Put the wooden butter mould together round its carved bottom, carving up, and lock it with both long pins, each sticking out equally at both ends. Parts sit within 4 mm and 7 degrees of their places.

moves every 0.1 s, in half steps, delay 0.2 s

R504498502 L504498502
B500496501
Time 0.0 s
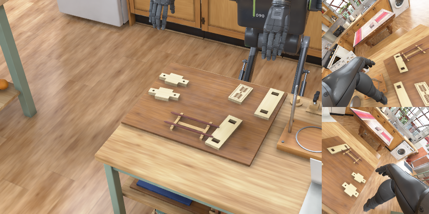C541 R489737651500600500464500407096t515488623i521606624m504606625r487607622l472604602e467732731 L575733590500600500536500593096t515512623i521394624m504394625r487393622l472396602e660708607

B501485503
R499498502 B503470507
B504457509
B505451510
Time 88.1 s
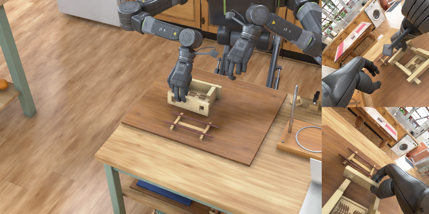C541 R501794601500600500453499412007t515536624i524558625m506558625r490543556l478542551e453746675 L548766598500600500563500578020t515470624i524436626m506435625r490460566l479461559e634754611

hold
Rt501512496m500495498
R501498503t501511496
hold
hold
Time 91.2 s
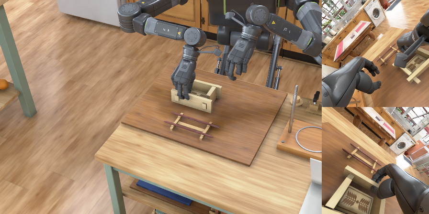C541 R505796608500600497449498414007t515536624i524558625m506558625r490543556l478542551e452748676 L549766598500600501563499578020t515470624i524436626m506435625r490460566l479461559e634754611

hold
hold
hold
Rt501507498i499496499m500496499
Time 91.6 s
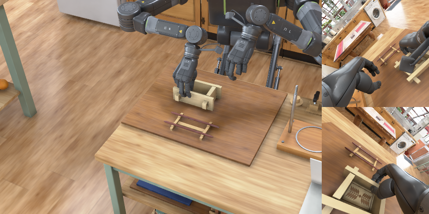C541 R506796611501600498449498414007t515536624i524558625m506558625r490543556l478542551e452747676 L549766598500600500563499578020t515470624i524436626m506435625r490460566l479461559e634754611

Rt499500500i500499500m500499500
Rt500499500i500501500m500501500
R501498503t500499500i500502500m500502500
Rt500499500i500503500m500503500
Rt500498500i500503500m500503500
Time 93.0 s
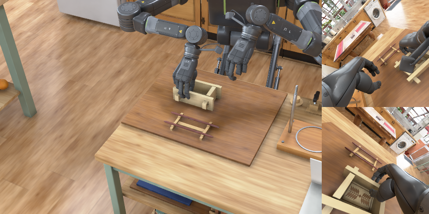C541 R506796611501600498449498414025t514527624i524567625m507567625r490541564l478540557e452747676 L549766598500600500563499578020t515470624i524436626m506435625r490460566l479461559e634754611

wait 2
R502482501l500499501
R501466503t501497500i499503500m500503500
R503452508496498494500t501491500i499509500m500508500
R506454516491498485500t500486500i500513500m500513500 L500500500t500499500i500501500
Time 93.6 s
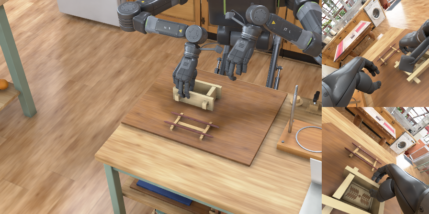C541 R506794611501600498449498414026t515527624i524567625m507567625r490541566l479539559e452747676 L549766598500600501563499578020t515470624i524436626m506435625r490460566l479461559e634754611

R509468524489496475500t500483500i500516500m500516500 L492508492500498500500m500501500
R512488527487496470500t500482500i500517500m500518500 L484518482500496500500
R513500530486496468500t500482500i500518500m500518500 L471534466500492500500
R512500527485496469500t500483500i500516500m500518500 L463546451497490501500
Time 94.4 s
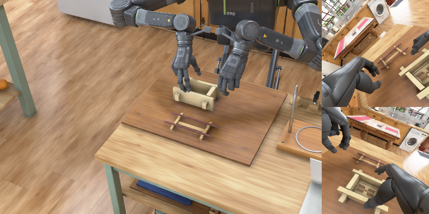C541 R511787618531594483452500412096t515491624i524601626m507603625r490541566l478539560e443750691 L540777587500600500556500583018t515470624i524437626m506436625r490460566l479461559e628758611

R502498501500500500500 L456562441499488502500
L463562451497490501500
L478552471497494501500
L492540488
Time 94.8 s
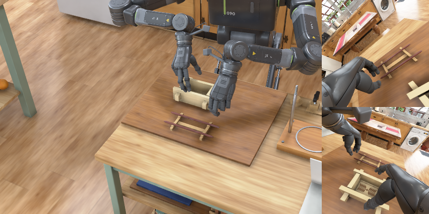C541 R511788619533593483453500412096t515490624i524603625m507604625r490541566l478539560e442750693 L530790575500600501549499587018t515470624i524437626m506436625r490460566l479461559e619762612

L501522498
hold
hold
hold
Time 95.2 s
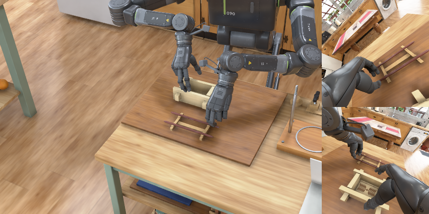C541 R511787619533593483453500412096t515490624i524603625m507604625r490541566l478539560e442750693 L528797572500600500548500588018t515470624i524437626m506436625r490460566l479461559e616766613

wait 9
R504498502
hold
hold
hold
R507508499498500499500
R511520496
R513528495
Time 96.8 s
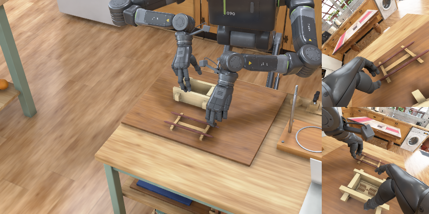C541 R512788619533593483453500412096t515490624i524603625m507604625r490541566l478539560e442750693 L528797572500600500548501588018t515470624i524437626m506436625r490460566l479461559e616766613

R513528495
R512524497
R510520498
R507510499
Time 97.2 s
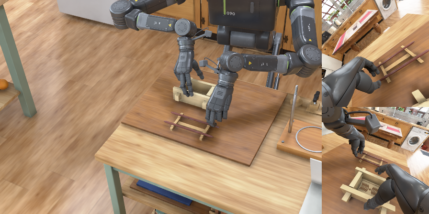C541 R514793617533593482453500412096t515490624i524603625m507604625r490541566l478539560e443753692 L528797572500600500548501588018t515470624i524437626m506436625r490460566l479461559e616766613

hold
R502498501
Rt500506501i500495501m500497500
Rt500508501i500493501m500492500
Ri500494500m500489500
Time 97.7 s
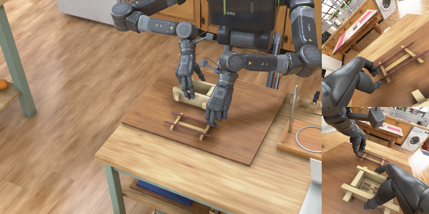C541 R515795617533593482453500412096t515490624i524603625m507604625r490541566l478539560e444755691 L528797572500600500548501588018t515470624i524437626m506436625r490460566l479461559e616766613

Rt500504500i500496500m500495500
Rt500504500i500497500m500496500
Ri500499500m500498500r500500499
Rt500512501i500495501m500494500r500500497l500501498
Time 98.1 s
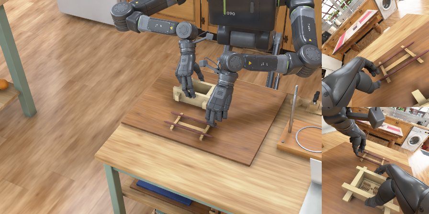C541 R515796617533593482453500412083t515498625i524596626m507595625r490541566l478539560e444755691 L528797572500600500548501588018t515470624i524437626m506436625r490460566l479461559e616766613

Rt501522501i499490501m499489499l501500497
Rt501524501i499489501m499488499r500500497l501501497
Rt501523500i499489501m500487499r500500497l501501498
Rr500500497l501501498
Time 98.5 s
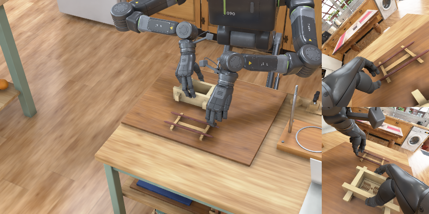C541 R515796617533593482453500412078t515501625i524594626m507594625r490541564l478539558e444755691 L528797572500600500548501588018t515470624i524437626m506436625r490460566l479461559e616766613

Rm500487499r500500497l500500498
Rr500500497l500500498
Rl500500498
Rr500501497l500501498
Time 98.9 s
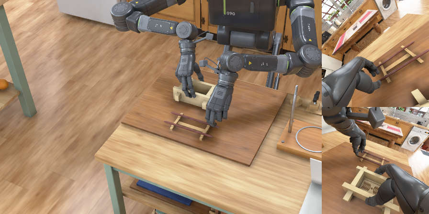C541 R515796617533593482453500412077t515501625i523593626m506593625r490541560l479540555e444755691 L528797572500600500548501588018t515470624i524437626m506436625r490460566l479461559e616766613

Rl500501498
Rl500501498
Rr500501499
Rt500523499
Rr499501499
Rr499501499
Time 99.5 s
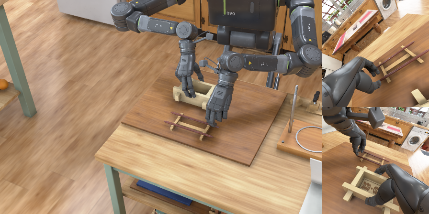C541 R515796617533593482453500412077t515501625i523593626m506593625r490542556l478542551e444755691 L528797572500600500548501588018t515470624i524437626m506436625r490460566l479461559e616766613

Rt500522500m500488499
Rt500520500i500490500
Rt500518500i500491500m500489499
hold
Rt500516501i500492501m500491500
Rt500515501i500494501m500492500
Rt500513501i500495501m500493500
Rt500514501i499494501m500492500
Rt500518500i499492500m500490499
Rt500520500i499491500m500489499
Rt501521500i500490500m500488499
Rt501520500i500491501m500489499 L502504501
Rt500517501i500492501m500491500 L502518501
Rt500515501i499493501 L504530502e502510501
Ri499493501m499492500 L503534503e502510501
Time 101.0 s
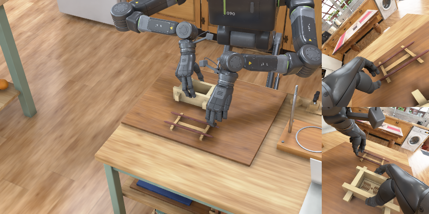C541 R515796617533593482453500412077t515501625i524593625m507593625r490543556l478542551e444755691 L528797572500600500548501588018t515470624i524437626m506436625r490460566l479461559e616767613

Rt501517501m499491500 L502524501500500500500
Rt501519500i500492500m500490499 L502510501
Rt501521500i500491500m500489499
Rt501522500i500490501m500488499
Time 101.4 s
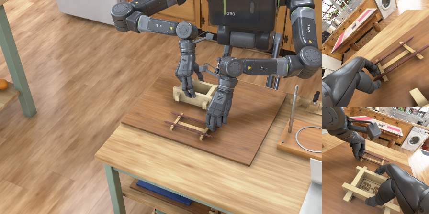C541 R515796617533593482453500412078t515500625i523593626m506593625r490543556l478542551e444755691 L528804572500600500548500588018t515470624i524437626m506436625r490460566l479461559e617769614

Rt501521500m500489499 Lt500495500i500506500m500505500
Rt501518500i499491501m500490499
Ri499492500 Lt500495500i500506500m500505500
Lt500495500i500506500m500505500
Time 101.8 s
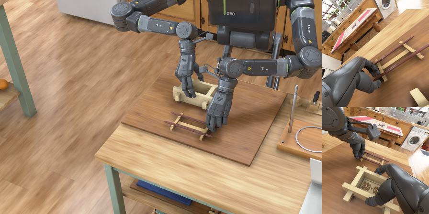C541 R515796617533593482453500412077t515501625i524593626m507593625r490543556l478542551e444755691 L528804572500600500548500588013t515467624i524440626m506439625r490460566l479461559e617769614

Ri500492501 Lt500496500i500506500m500505500
Rt501516501i500493501m500491500 Lt500501500i500501499m500505500
Rt500514501i500494501m500492500 Lt500497499i499504499m500501499
Rt500513501m500493500 Lt501491497i499504498m500502498r500500498l500500499
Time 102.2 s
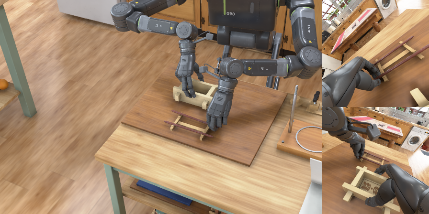C541 R515796617533593482453500412078t515501625i524593626m507593625r490543556l478542551e444755691 L528804572500600500548500588005t515464625i525445627m506444626r490460566l479461559e617769614

Rt500515501m500492500 Lt501487496i499505498m500502498r500500497l500500497
Rt501517501i499492501m500491500 Lt501489497m500504498
Rt501519500m500490499 Lr500500497l501500497
Rt501520500i499491500m500489499 Li498505498r500500497
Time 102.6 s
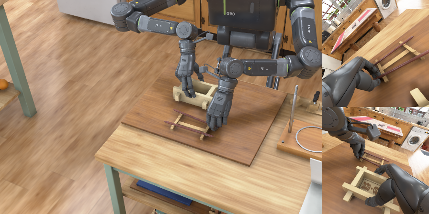C541 R515796617533593482453500412078t515500625i524593626m507593625r490543556l478542551e444755691 L528804572500600500548500588004t515463624i524446626m507444625r490460564l479461557e617769614

Rt501521500i500490500m500488499 Ll501499498
Lt502491497r500500497l500499498
Rt501519500i500491501m500490499
Rt500516501i499493501m499491500 Lr500499497l500500498
Rt500515501m499492500 L501486503
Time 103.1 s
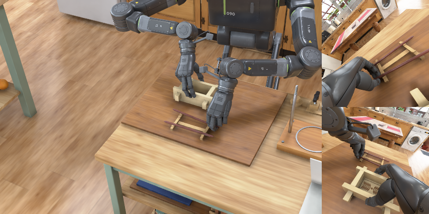C541 R515796617533593482453500412077t515501625i524593625m507593625r490543556l478542551e444755691 L528804572500600500548500588004t514463624i524445625m507444625r490460561l479460555e617769614

Ri499494501 L502474501i499505499m499505498r500499498l500499498
Rt501517500i500493500m500491499 L502466501
Rt501520500i500491500m500489499 L502466501
Rt501521500i500490501 L501476503i499506498r499499499l500499499
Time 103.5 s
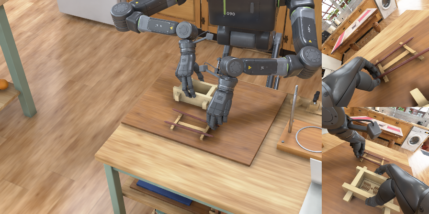C541 R515796617533593482453500412078t515500625i523593626m506593625r490543556l478542551e444755691 L528803572500600500548500588004t515463624i524445626m507444625r490459558l479460553e616768613

Rt501520500i500491501
Rt501517501i500492501m500491500
Rt501516501i499493501
hold
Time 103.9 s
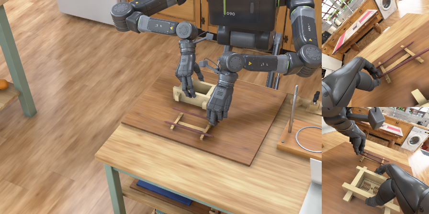C541 R515796617533593482453500412077t515501625i524593626m506593625r490543556l478542551e444755691 L528797572500600500548500588004t515463624i524445626m506444625r490458556l478458551e616766613

hold
Rt501520500i500491500m500489499
Rt501522500i500490500m500488499
hold
Rt500521500m500489499 Le502488496
Rt500519500i499492501m500490499 Le506470492
Rt500518500 Le509456489
Rt500517501i499493501m500491500 Le509452489
Rt501516501i500493501 Le507454490
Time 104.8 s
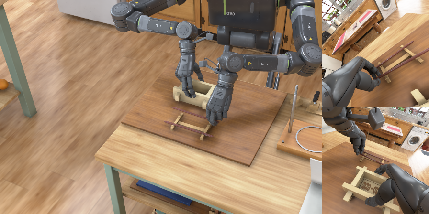C541 R515796617533593482453500412077t515501625i524593625m507593625r490543556l478542551e444755691 L528798572500600500548500588004t515464624i524445626m506445625r490458556l478458551e617763612

hold
Rt501518500i500491500m499490499
Rt501521500i499490501m499488499
Rt501522500
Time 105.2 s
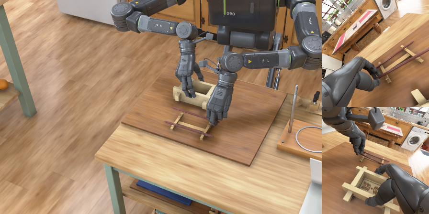C541 R515796617533593482453500412078t515501625i524593626m507593626r490543556l478542551e444755691 L528798572500600500548500588004t515464624i524445626m506445625r490458556l478458551e618755610

Rt501520500i499491501m500489499
Rt501519500m500490499
L510496502
Ri500492500 L527492503
Rt500518500 L550486505499498502500
Rm500491500 L572480505e571492503
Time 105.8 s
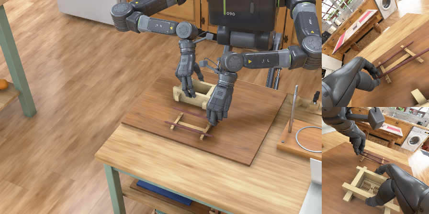C541 R515796617533593482453500412077t515501625i523593626m506593625r490543556l478542551e444755691 L529797572500600500548500588004t515464624i524445626m506445625r490458556l478458551e619755610

Rt500516501i500493501 L589478506497498501500e587490506
Rt500514501i500494501m500492500 L595476507497500503500e593490512
Rt500512501i500495501m500493500 L595480511e593494517
Rt500514501i499494501m500492500 L592478514498500504500e591492522
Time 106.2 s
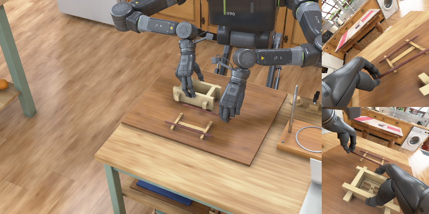C541 R515796617533593482453500412078t515500625i524593625m506593625r490543556l478542551e444755691 L539795573499600499547501588004t515464624i524445626m506445625r490458556l478458551e632754611

Rt501517500i499492500m500490499 L593484521497498503500
Rt501519500i499491500 L591486527497498503500
Rt501520500m500489499 L590492535497498503500
Rt501518501i500492501m500490500 L587496540497498503500
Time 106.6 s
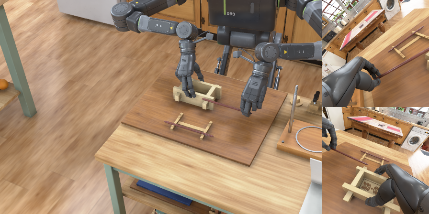C541 R515796617533593482453500412078t515500625i523593626m506593626r490543556l478542551e444755691 L560791575496600496546505588004t515464624i524445626m506445625r490458556l478458551e651753615

Rt500501500i501500500m500499500r500498507l501498506 L579508550496498505500
L560524561496498505500
Rt501501500i500499500m500499500 L537536571496498505500
Rt501503500i500498500r500500502 L514546574496498505500
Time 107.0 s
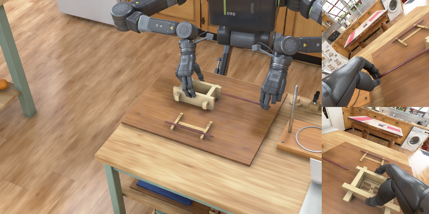C541 R515796617533593482453500412078t515500625i524593626m506593625r490542557l478541552e444755691 L577791583494600493545509589004t515464624i524446626m506445625r490458556l478458551e669753625

Rr500500502l500500502 L494542563497498503500e509516510
Rt501504500m500498500 L479526539
Ri500497500r500500502l500500502 L475510517
Rt501505500m500497499 L484502506t500490497m500503499r500499499
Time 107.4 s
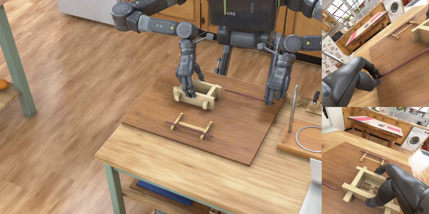C541 R515796617533593482453500412080t515499624i524594625m506594625r490541563l479539557e444755691 L582798595491599490544513589004t515464624i524446626m506445625r490458556l478458551e676756631

hold
Rr500499501
Rt500506501
Ri499497501m499497501 L499498502
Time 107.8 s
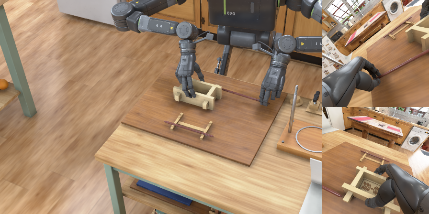C541 R515796617533593482453500412079t515499624i524593625m506593625r490541565l478539559e444755691 L578801598491599490543513589004t514463624i524446626m507444626r490457556l478458551e673758629

Ri499496501m499496501
Rt501507501 L499498502499500502500
Rm500496500
hold
Rt501508501i500496500
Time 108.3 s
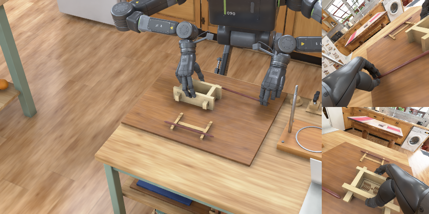C541 R515796617533593482453500412079t515499624i523593626m506593626r490540566l478539559e444755691 L578801598490599489543514589004t514463624i524446626m507444626r490457556l478458551e673758629

L496500498
Rt501509501 L490502493t502491497i499505498m499505497
Rm500496500 L485504489
L484504486
Rt501509501 L485502494m500503499
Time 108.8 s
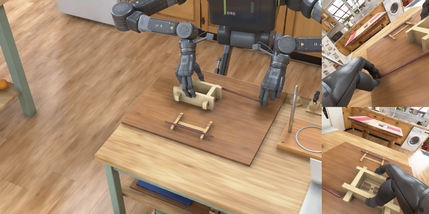C541 R515796617533593482453500412079t515499624i524593625m506593626r490540566l478539559e444755691 L578801598490599489543514589003t514463624i524446626m507444626r490457556l478458551e672758628

Rt500510500i500495500m501495499 L487498501
L489498504
Ri500495501 L491496505
Rt500511501m500495500
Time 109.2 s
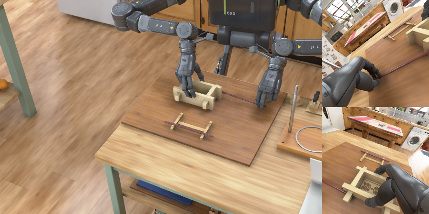C541 R515796617533593482453500412079t515500624i524593625m506593625r490540566l478539559e444755691 L574802596490599490543514589004t515464624i524446626m506444625r490457556l478458551e669759626

hold
L499498502
hold
Rt500512501
Ri499494500
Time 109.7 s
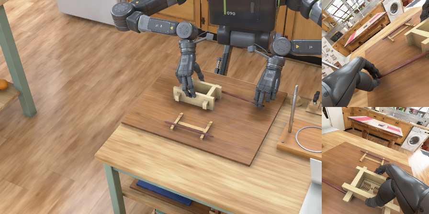C541 R515796617533593482453500412078t515500624i524593626m507593625r490540566l478539559e444755691 L573802596490599489543514589004t515463624i524446626m506444625r490457556l478458551e668760626

Rm499494500
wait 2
Rt501513501 L495496511499496497500
Rm500494500 L489494519499492497500
Ri500494501 L481492529497490497500
L476494531499490497500
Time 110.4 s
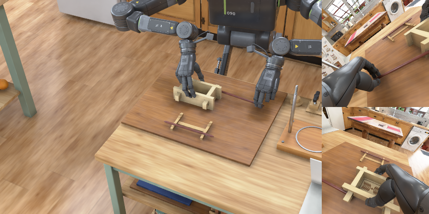C541 R515796617533593482453500412078t515500624i523593625m506593625r490540566l478539559e444755691 L572801597491599489542514590004t515463624i524446626m506444625r490457556l478458551e668760625

L464494532499494497500m500505498
Rt501514501i500493501 L454496530e439508471
Rm500493500 L448498529
Rt501514500 L446498529
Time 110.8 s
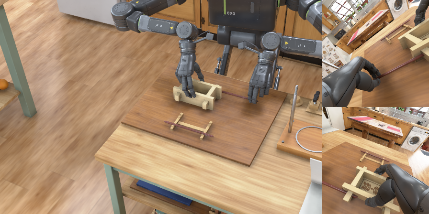C541 R515796617533593482453500412078t515500624i524593625m506593625r490540566l478539559e444755691 L568801602493599488537514592004t515464624i524446626m506444625r490457556l478458551e659762621

L446498529
Rt500514500 L447498531
Ri499493500 L456498526
Rt500515501m500493500 L465498520
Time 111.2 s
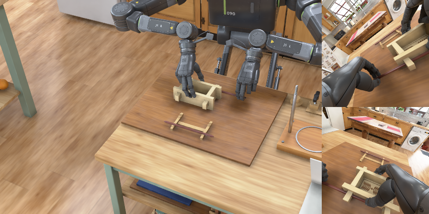C541 R515796617533593482453500412078t515500624i524593626m506593625r490540566l478539559e444755691 L556801608494599488537514592003t515464624i524446626m507444625r490457556l478458551e646765616

Ri499492500 L477498514e466498492
L484498512
L487498510
L488498508t502493498i499503499m499504498
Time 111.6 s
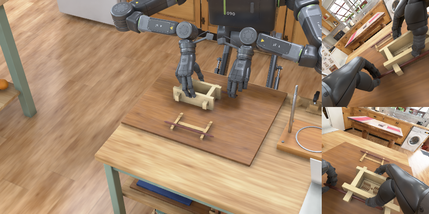C541 R515796617533593482453500412078t515500624i524593625m506593625r490540566l478539559e444755690 L549801612494599488537514592003t515464624i524446626m507444625r490457556l478458551e636766614

Rm501492499 Lt501498500i500501500m500501500
Rt500516500 Lt500501500i500499500m500499500
Lt500501500i500499500
Ri500492501 L501498503t500502500i500498500m500498500
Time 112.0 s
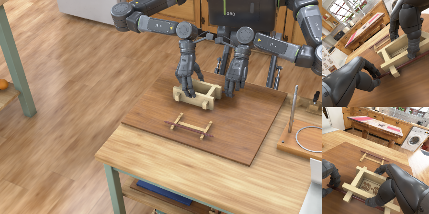C541 R515796617533593482453500412078t515500624i524593625m507593625r490540566l478539559e444755690 L547801613494599488537514592005t515465625i524445626m507444626r490457556l478458551e633766613

Rm500492500 Lt500502500i500497500m500497500
Rt501517501 Lt500504500i500493500m500495500r500501501l500501501
Lt500503500r500501502
Rm499492500 Lt501501500r500502506l501502505
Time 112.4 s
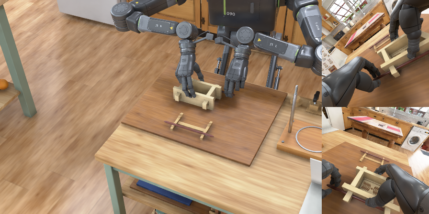C541 R515796617533593482453500412078t515500624i524593625m507593625r490540566l478539559e444755690 L547801613494599488537514592010t514467625i524443626m507441626r490457556l478458551e633766613

Lr500501505l501501504
L503498499l501501506
Rt500517500 L511498496r500500502
L521498492r500500502l500501504
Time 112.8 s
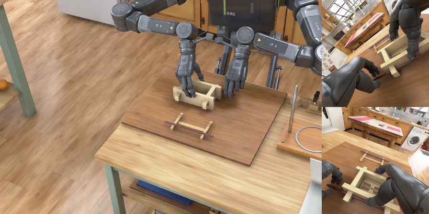C541 R515796617533593482453500412078t515500624i524593625m506593625r490540566l478539559e444755690 L547801613494599488537514592016t515469625i524437626m507438626r490459561l478460555e633766613

Rt500518500i499491500 L532498486r500500502l500500502
L537498481r500500502
Rm500491499 L533498484r500500502
Rt501518500 L527498488
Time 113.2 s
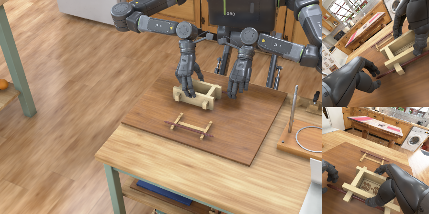C541 R515796617533593482453500412078t515500624i524593625m506593625r490540566l478539559e444755690 L550801611494599488537514592016t515469625i524437626m507438626r490459563l478461559e637766614

L518498495
Lr500500501
hold
Rt501519500i499491501
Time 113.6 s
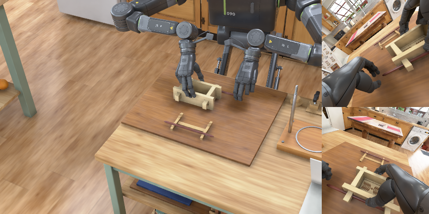C541 R515796617533593482453500412078t515500624i524593625m506593625r490540566l478539559e444755690 L556801609494599488537514592016t515469625i524437626m507438626r490459565l478461560e644765615

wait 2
Ri500491501 L502498505500502500500
L505498509498506499500
L507500514498510499500
L506500516499512497500
Ri499490501 L502500514501512498500
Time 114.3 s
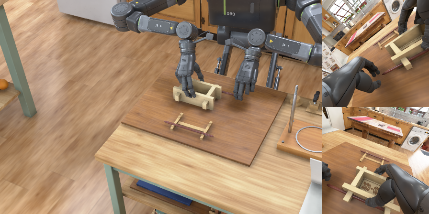C541 R515796617533593482453500412078t515500624i524593625m506593625r490540566l478539559e444755690 L556801609494599488539514591016t515469625i524437626m507438626r490459566l478461560e645765616

Rt501520501 L498500514500510500500e504492500
L489500515
Rm500491500 L482498516
Ri500490500 L476498516
